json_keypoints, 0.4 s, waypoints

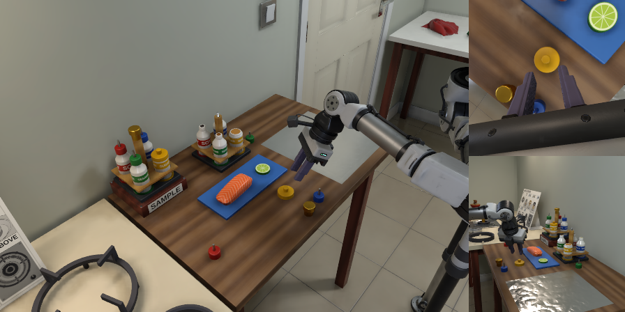R 557 303 79, 31 30 -90, 69 -72 0, 31. Base. Camera 207 989 735, 50 -61 -62, -79 -61 -5
{"arm": {"points": [519.7, 266.6, 187.1, 539.6, 321.6, 79.2, 575.3, 284.6, 79.2]}, "base": [0.0, 0.0, 0.000]}

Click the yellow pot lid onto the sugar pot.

{"arm": {"points": [540.1, 284.5, 136.8, 559.2, 340.2, 29.1, 594.8, 303.2, 28.6]}, "base": [-0.1, 0.3, 0.000]}
